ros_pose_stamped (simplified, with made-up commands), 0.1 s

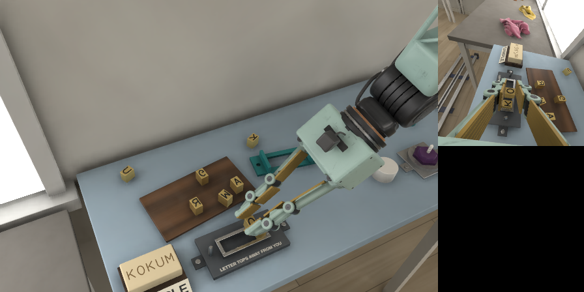R 665 417 88, 7 73 -68, 100 -1 9, 25. Camera 336 671 717, 60 -32 -73, -45 -89 3
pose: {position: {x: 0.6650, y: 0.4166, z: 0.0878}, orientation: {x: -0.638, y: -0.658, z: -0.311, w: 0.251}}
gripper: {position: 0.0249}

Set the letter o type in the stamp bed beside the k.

pose: {position: {x: 0.6650, y: 0.4165, z: 0.0849}, orientation: {x: -0.638, y: -0.658, z: -0.311, w: 0.251}}
gripper: {position: 0.0154}
